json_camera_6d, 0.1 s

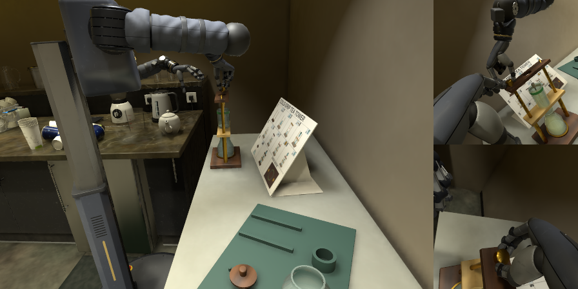R 28 -266 1195, 6 93 37, 62 -32 71, 17, tips 14 29 124, 24 62 125, 7 60 124, -10 41 58, -21 40 52. L -125 -297 1278, 45 89 -7, -71 40 58, 96, tips 15 12 123, 21 -106 124, 4 -106 125, -13 -107 122, -28 -104 102. Camera 1383, -7 -93 -37
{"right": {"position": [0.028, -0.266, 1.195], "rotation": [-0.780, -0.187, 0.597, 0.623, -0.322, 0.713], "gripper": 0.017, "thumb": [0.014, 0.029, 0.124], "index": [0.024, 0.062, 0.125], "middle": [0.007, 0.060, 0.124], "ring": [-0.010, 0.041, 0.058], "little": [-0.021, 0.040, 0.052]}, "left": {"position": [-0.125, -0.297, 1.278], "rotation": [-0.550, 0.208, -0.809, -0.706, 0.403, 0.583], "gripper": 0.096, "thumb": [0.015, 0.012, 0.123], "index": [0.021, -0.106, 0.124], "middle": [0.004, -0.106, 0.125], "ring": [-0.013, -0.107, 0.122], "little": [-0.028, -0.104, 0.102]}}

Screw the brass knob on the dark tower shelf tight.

{"right": {"position": [0.026, -0.266, 1.196], "rotation": [-0.474, -0.296, 0.829, 0.878, -0.233, 0.419], "gripper": 0.002, "thumb": [0.018, 0.050, 0.118], "index": [0.022, 0.052, 0.122], "middle": [0.006, 0.052, 0.120], "ring": [-0.010, 0.042, 0.057], "little": [-0.021, 0.040, 0.052]}, "left": {"position": [-0.126, -0.297, 1.279], "rotation": [-0.550, 0.207, -0.809, -0.706, 0.403, 0.583], "gripper": 0.096, "thumb": [0.015, 0.012, 0.123], "index": [0.021, -0.106, 0.124], "middle": [0.004, -0.106, 0.125], "ring": [-0.013, -0.107, 0.122], "little": [-0.028, -0.104, 0.102]}}
